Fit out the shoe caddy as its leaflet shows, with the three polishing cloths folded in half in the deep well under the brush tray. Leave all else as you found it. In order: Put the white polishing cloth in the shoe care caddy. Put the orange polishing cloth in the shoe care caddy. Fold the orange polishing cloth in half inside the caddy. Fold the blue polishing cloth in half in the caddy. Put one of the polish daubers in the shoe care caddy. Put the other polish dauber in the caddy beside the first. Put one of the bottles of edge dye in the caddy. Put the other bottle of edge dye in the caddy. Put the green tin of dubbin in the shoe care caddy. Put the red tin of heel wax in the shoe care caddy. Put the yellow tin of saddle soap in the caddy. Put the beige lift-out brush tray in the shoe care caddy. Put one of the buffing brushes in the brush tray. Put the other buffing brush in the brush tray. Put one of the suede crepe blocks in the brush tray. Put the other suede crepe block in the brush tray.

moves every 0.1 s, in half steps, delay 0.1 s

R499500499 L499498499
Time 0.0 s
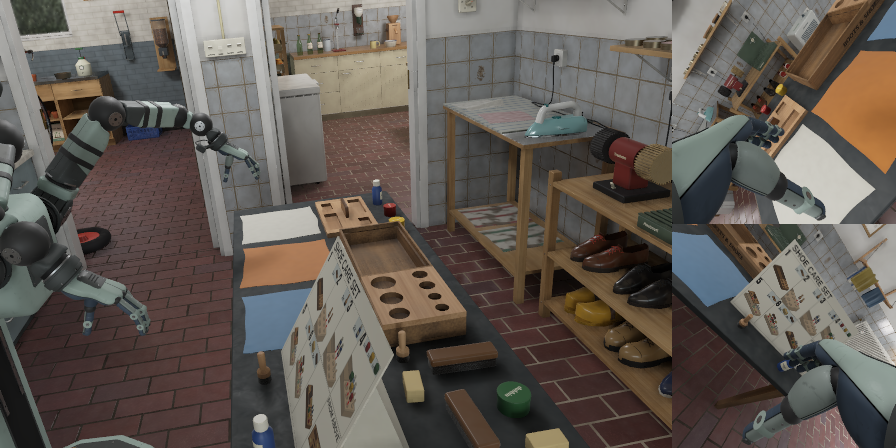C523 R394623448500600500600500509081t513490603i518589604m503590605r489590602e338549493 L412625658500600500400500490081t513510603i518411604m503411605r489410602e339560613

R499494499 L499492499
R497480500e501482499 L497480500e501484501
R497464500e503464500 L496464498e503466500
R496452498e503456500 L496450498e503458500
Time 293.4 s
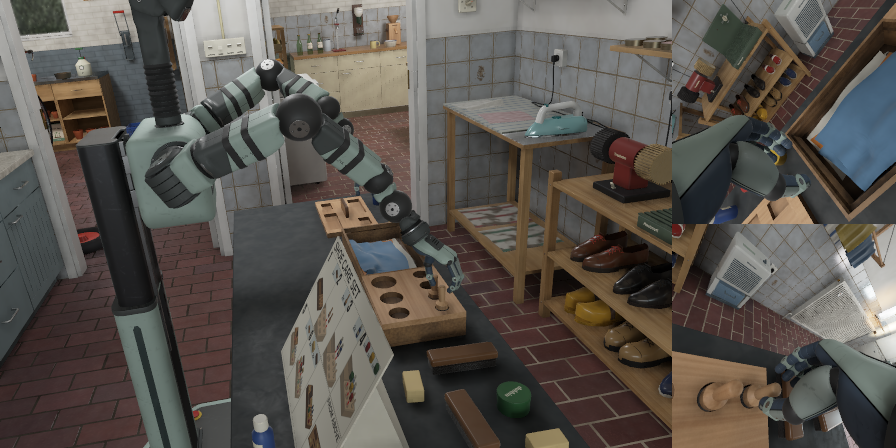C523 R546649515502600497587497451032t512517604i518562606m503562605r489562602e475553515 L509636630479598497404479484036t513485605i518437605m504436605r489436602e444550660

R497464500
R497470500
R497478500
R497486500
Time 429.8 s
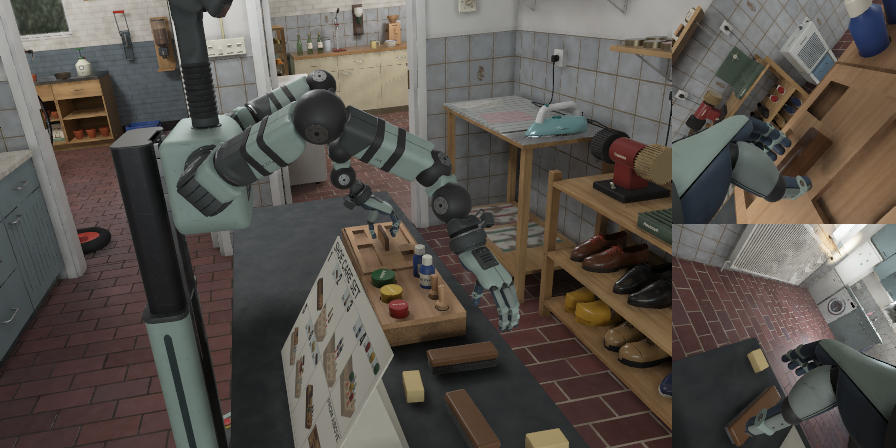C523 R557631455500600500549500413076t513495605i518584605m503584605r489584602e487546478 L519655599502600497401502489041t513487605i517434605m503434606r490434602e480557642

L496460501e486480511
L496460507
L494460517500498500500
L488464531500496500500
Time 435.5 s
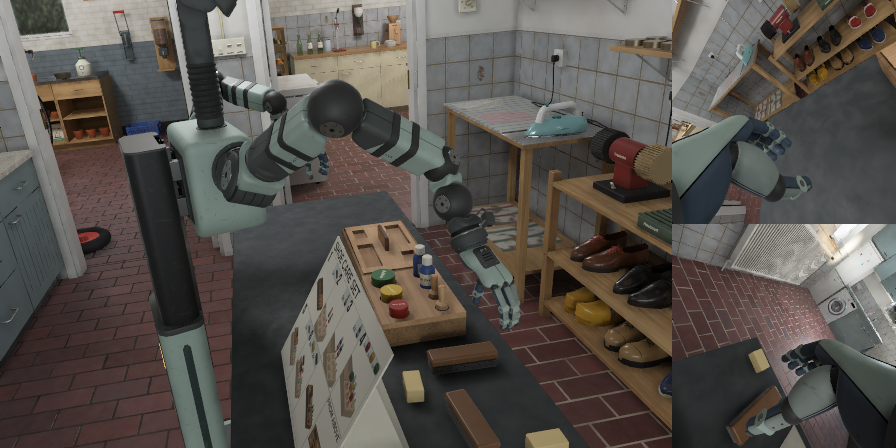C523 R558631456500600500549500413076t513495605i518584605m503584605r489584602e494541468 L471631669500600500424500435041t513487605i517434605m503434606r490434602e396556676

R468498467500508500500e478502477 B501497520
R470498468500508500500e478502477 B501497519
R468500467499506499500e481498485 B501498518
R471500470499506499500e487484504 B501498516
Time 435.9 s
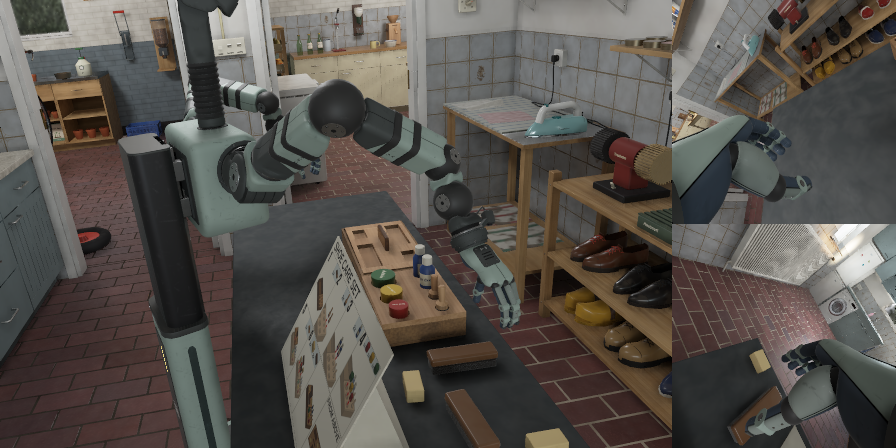C523 R558631456500600501549501413076t513495605i518584605m503584605r489584602e495541467 L465631672500600500428500430041t513487605i517434605m503434606r490434602e389556674

R474498475500506500500e494474517 B501498514
R477496478500506500500e495476518 B501498513
R479498478e495482515 B501498512
R482498481500504500500e497486511 B501498511
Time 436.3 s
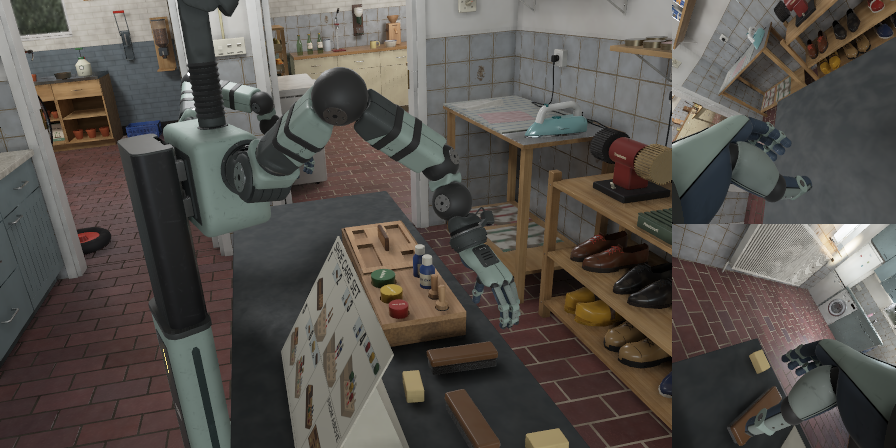C523 R558631456500600500549500413076t513495605i518584605m503584605r489584602e497537472 L460631673500600500432500427041t513487605i517434605m503434606r490434602e384556672

R485498484e498490510 B501499509
R488500490500502500500e500494508 B500499507
R490498493500502500500e500496506 B500499504
R494496494500502500500 B500500503
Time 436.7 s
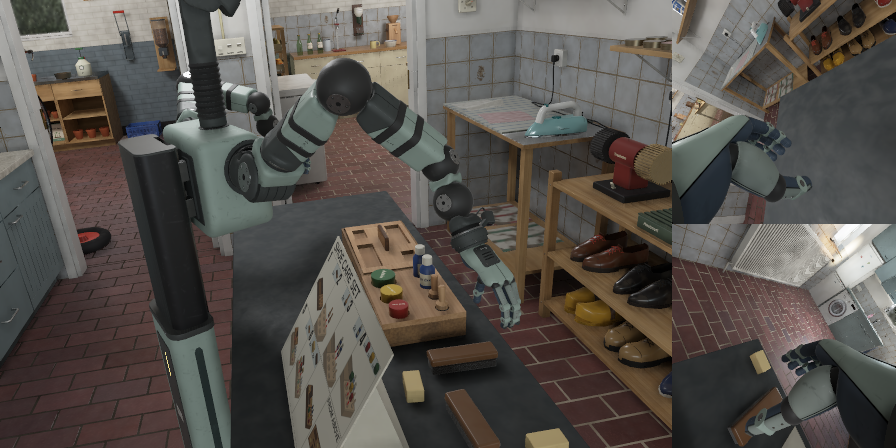C523 R558631457500600500550500413076t513495605i518584605m503584605r489584602e499534476 L457631674500600500434500425041t513487605i517434605m503434606r490434602e382556671

R496498496
hold
hold
hold
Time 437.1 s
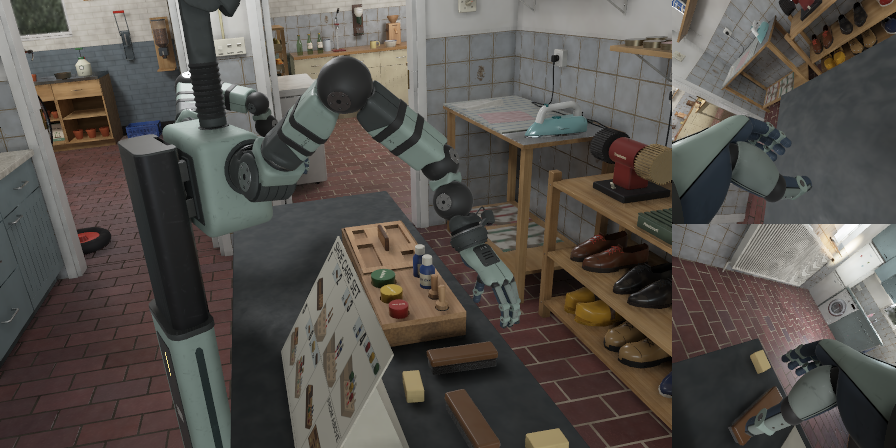C523 R558631457500600500549500413076t513495605i518584605m503584605r489584602e499534477 L456631675500600500434500425041t513487605i517434605m503434606r490434602e381556671

R496502504500502500500t500501500i500499500m500499500r500498500
R494506511500506500500t500504500i500496500m500496500r500496500e514496520
R494510522500510500500t500505501i500497501m500498500e525494537
R491516534500512500500t500500499i499500500r500499500e531496547
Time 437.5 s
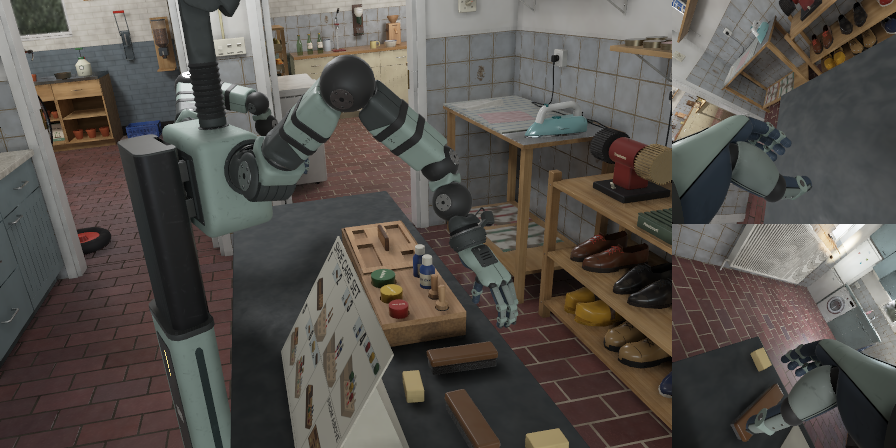C523 R558632458500600500548500412073t513496605i518582606m503583605r489582602e500533479 L456631674500600500434500425041t513487605i517434605m503434606r490434602e381556671

R488522542500516500500t500499500i500501500r500499500e535502552
R487526548500520500500t500506501i500496500m500497500e537510548
R485528551500522500500t500501500i500501500m500499500
R486528549500522500500t500499500i500500499
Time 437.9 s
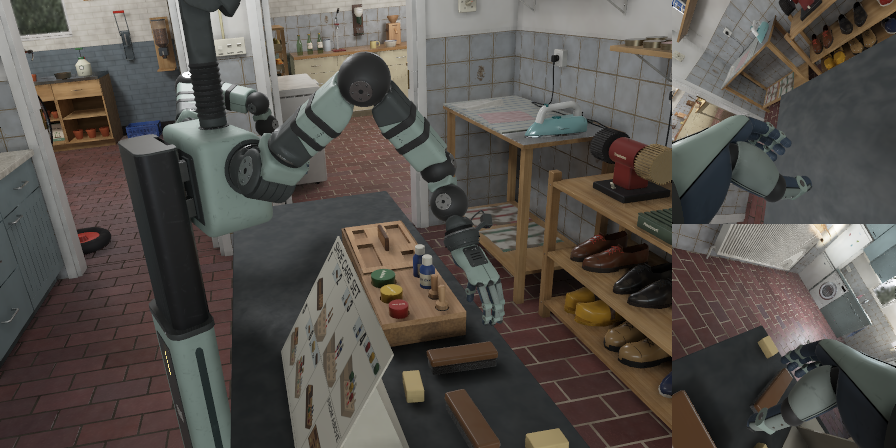C523 R555637468500600500535500406067t513500605i518580606m503580605r489580602e507534489 L456631675500600500434500425041t513487605i517434605m503434606r490434602e381556671

R488528545500520500500t500505500i500498500m500498500
R488530539500518500500t500514501i500492501m500496500
R489532532500514500500t500498499i500499500m500499500
R494534525501510499500t500495499m500501500
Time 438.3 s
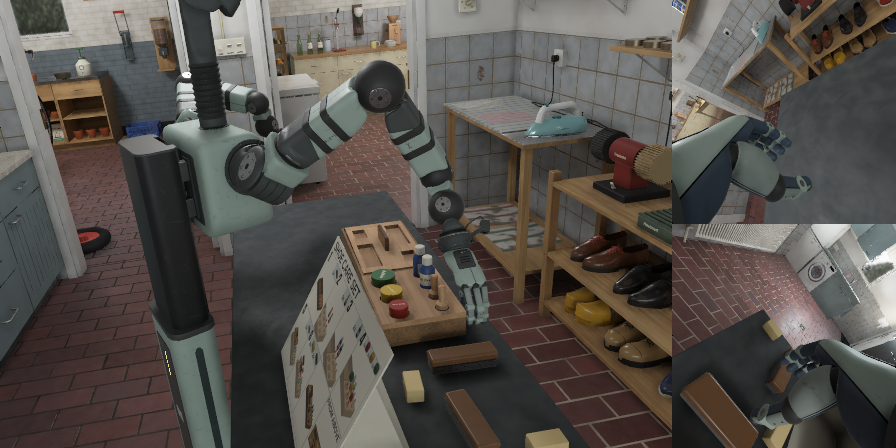C523 R553644478500600500520500402057t513507606i518576606m503578605r489580602e514539497 L456631675500600500434500425041t513487605i517434605m503434606r490434602e381556671

R494536517501510499500i500504499
R494536511500508500500
R497532508500506500500
R498526507
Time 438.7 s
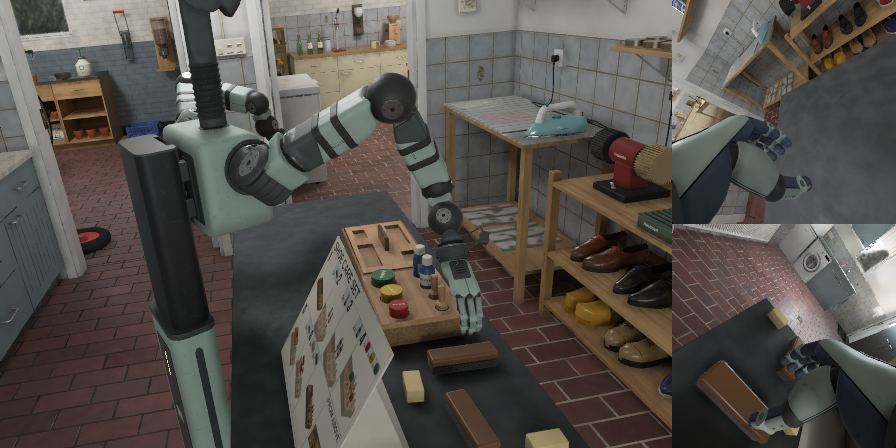C523 R552651482500600500514500401067t513500605i518579605m503579605r489580602e519545501 L456631675500600500434500425041t513487605i517434605m503434606r490434602e381556671

R497518506500502500500
R496510501500502500500
hold
hold
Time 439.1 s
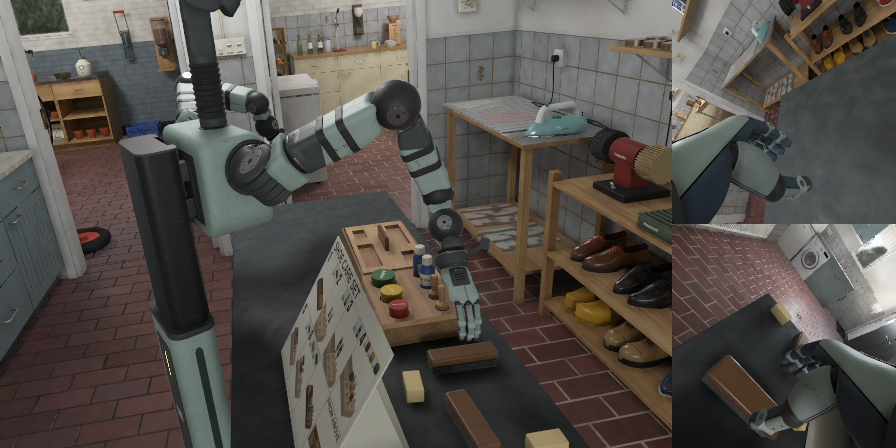C523 R552656483500600500512500401067t513500605i518580605m503579605r489580602e522548503 L456631675500600500434500425041t513487605i517434605m503434606r490434602e381556671

hold
R500504500
R500508500
R500516497
R500524497
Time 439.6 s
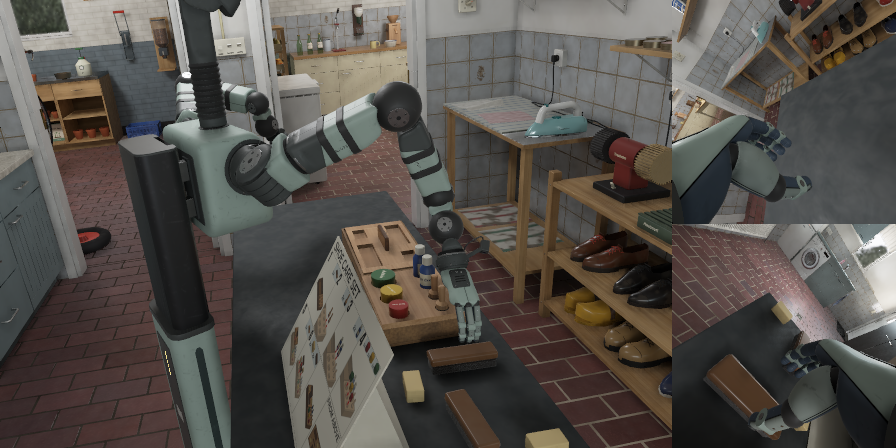C523 R552657483500600500512500401067t513500605i518580605m503579605r489580602e522549503 L456631675500600500434500425041t513487605i517434605m503434606r490434602e381556671

R500530497
R500532497
R500532497
R499530499
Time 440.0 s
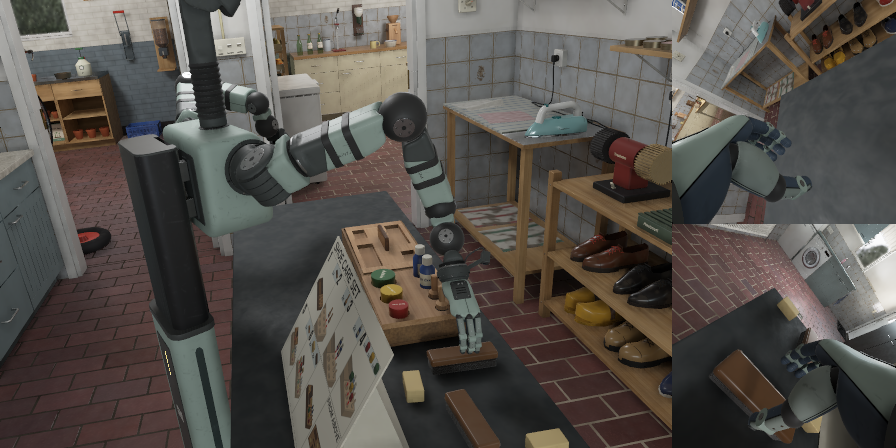C523 R553663482500600500512500401067t513500605i518580605m503579605r489580602e524554504 L456631675500600500434500425041t513487605i517434605m503434606r490434602e381556671

R499526499
R499524499
R499522499
R497518500
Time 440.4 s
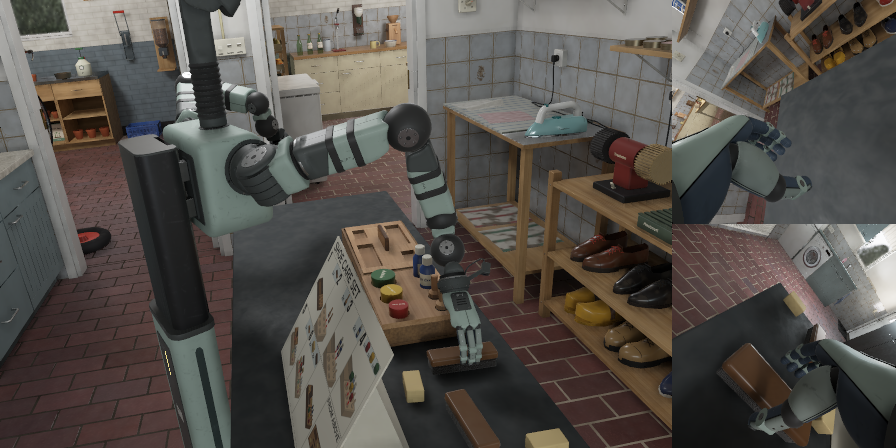C523 R553670482500600500512500401067t513500605i518580605m503579605r489580602e527560505 L456631675500600500434500425041t513487605i517434605m503434606r490434602e381556671

R497510500
R499506499
hold
hold
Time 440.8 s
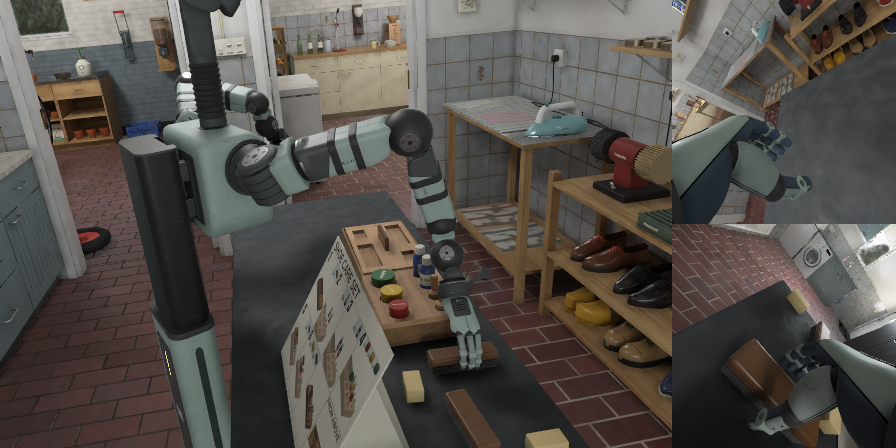C523 R553673482500600500512500401067t513500605i518580605m503579605r489580602e527562506 L456631675500600500434500425041t513487605i517434605m503434606r490434602e381556671

hold
Rt500503500i500497500m500497500r500496500
Rt500504500i500495500m500495500r500495500
Rt500504500i500495500r500495500
Rt500504500i500495500m500495500r500495500
Rt500504500i500495500m500495500r500495500
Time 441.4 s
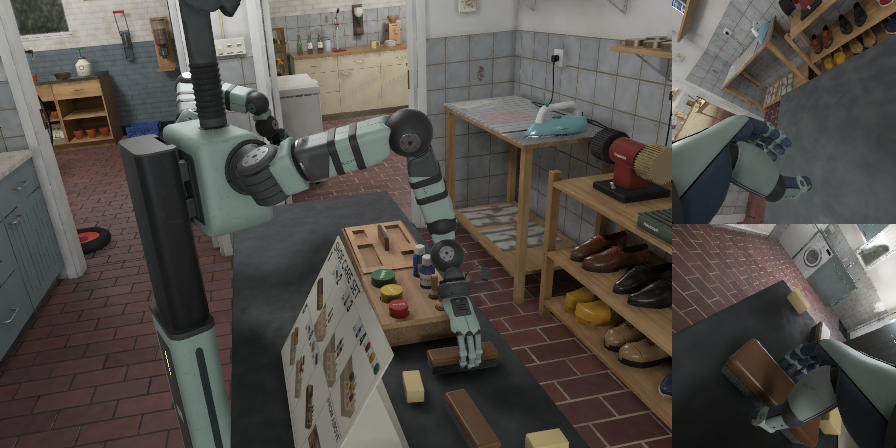C523 R553673482500600500512500401059t513503605i518575605m503575605r489575602e527562506 L456631675500600500434500425041t513487605i517434605m503434606r490434602e381556671

Rt500504500i500495500m500495500r500495500
Rt500504500i500495500m500495500r500495500
Rt500504500i500495500m500495500r500495500
Rt500504500i500495500m500495500r500495500
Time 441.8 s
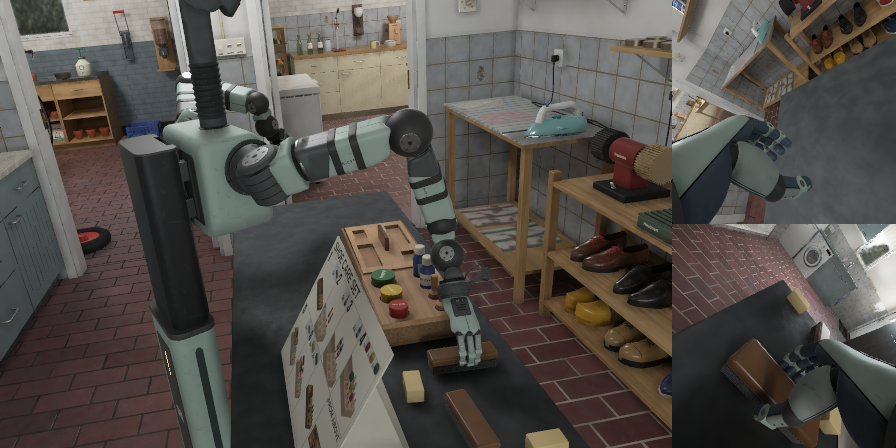C523 R553673482500600500512500401050t513507605i517570605m503570605r489570602e527562506 L456631675500600500434500425041t513487605i517434605m503434606r490434602e381556671

Rt500504500i500495500m500495500r500495500
Rt500504500i500495500m500495500r500495500
Rt500504500i500495500m500495500r500495500
Rt500499500i500495500m500497500r500495500
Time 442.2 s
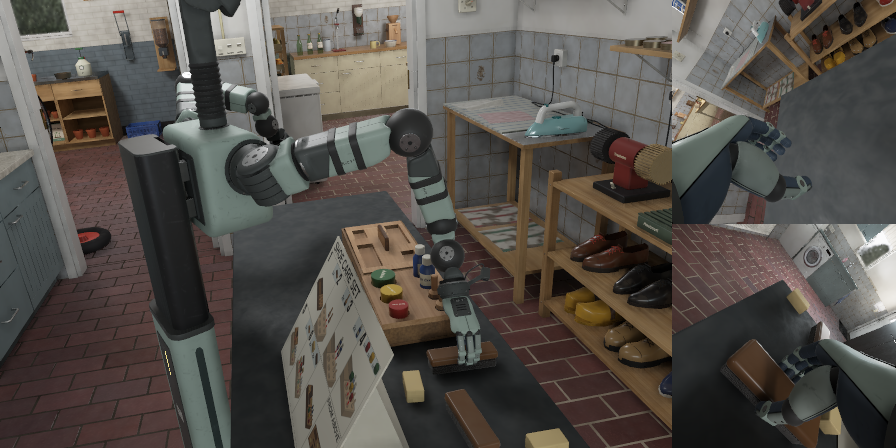C523 R553673482500600500512500401040t513511605i517564605m503564605r489563602e527562506 L456631675500600500434500425041t513487605i517434605m503434606r490434602e381556671

Rt500508499i500497499r500499500
Rt500517498i500494499m500497499r500499500
Rt501525495i500491498m500496498r501498500
Rt501523495i500490498m500495498
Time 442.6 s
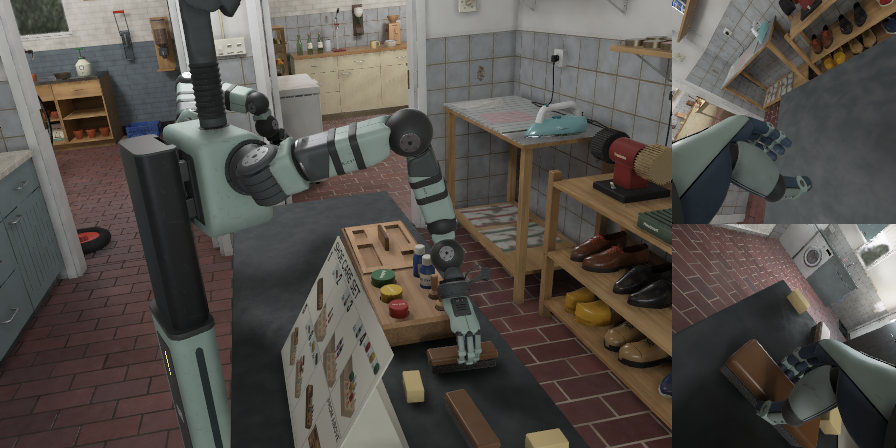C523 R553673482500600500512500401038t513512605i517562605m503562606r489562602e527562506 L456631675500600500434500425041t513487605i517434605m503434606r490434602e381556671

Rt501523495i500487497m500492498r501496499
Ri500486497
Rt500522495r500496499
hold
R497496500
R499492501
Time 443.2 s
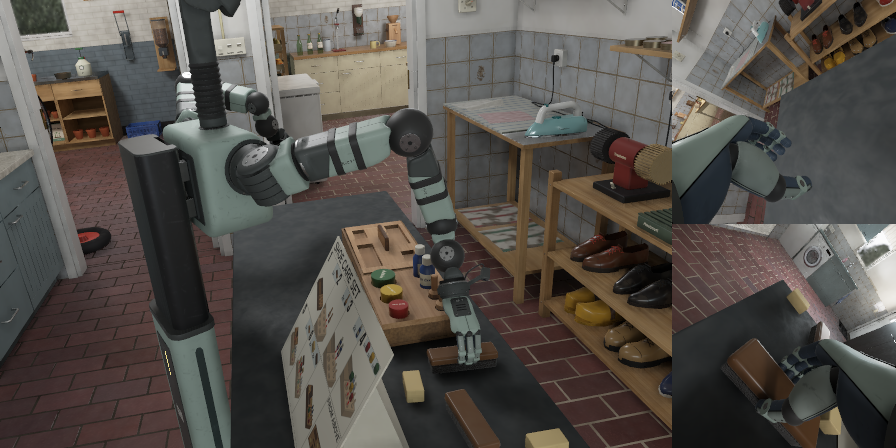C523 R553673482500600500512500401036t514513605i518562605m503562605r490562602e527562506 L456631675500600500434500425041t513487605i517434605m503434606r490434602e381556671

R499484499
R499474499
R499466499
R497458500
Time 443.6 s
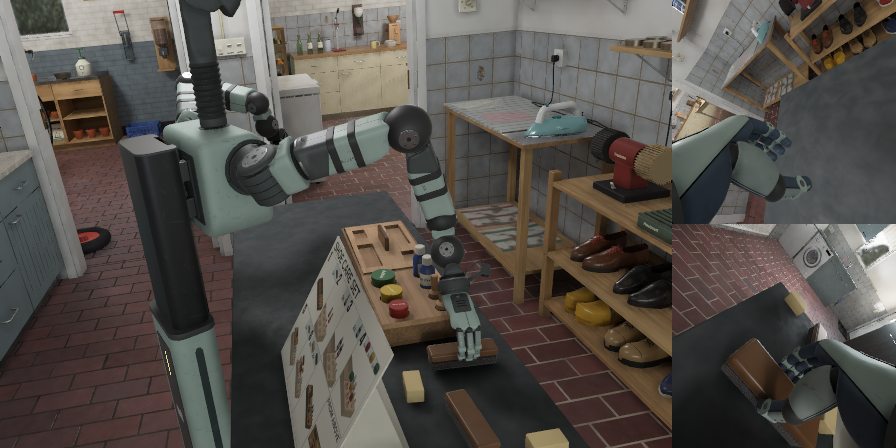C523 R553670482500600500512500401036t514513605i518562605m503562605r489562602e527560505 L456631675500600500434500425041t513487605i517434605m503434606r490434602e381556671

R497454500
R497454500
R500452503500498500500
R501448504500496500500
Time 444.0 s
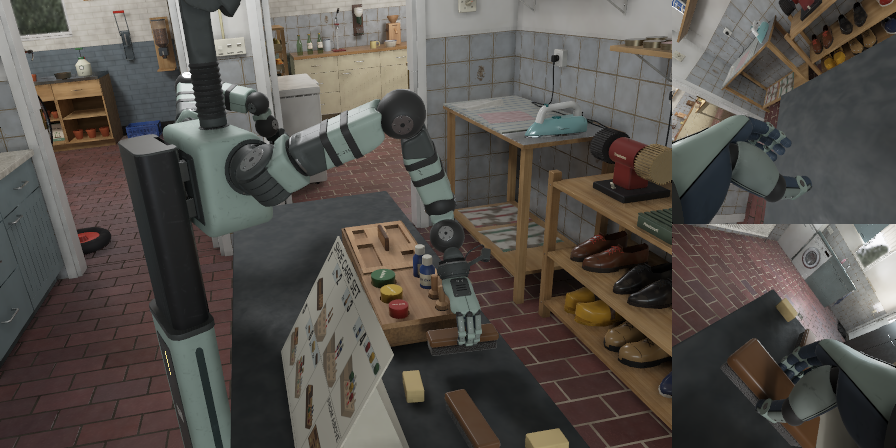C523 R553660482500600500512500401036t514513605i518562605m503562605r489562602e523552503 L456631675500600500434500425041t513487605i517434605m503434606r490434602e381556671

R503444509500494500500
R501440513500490500500
R502436514500490500500e472456494
R504436516500490500500
